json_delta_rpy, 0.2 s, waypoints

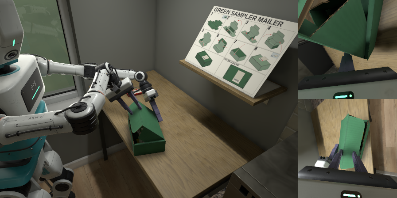R 552 53 173, 50 1 -86, -86 -3 -50, 42. L 689 70 75, 31 -60 -73, -3 77 -64, 0. Base. Camera 470 -744 775, 16 81 -56, 98 -17 2

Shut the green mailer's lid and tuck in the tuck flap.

{"right": {"position": {"x": 9.0, "y": 0.1, "z": -21.0}, "rotation": {"roll": -0.1, "pitch": 0.2, "yaw": -0.1}}, "left": {"position": {"x": 0.5, "y": 0.1, "z": -0.3}}}
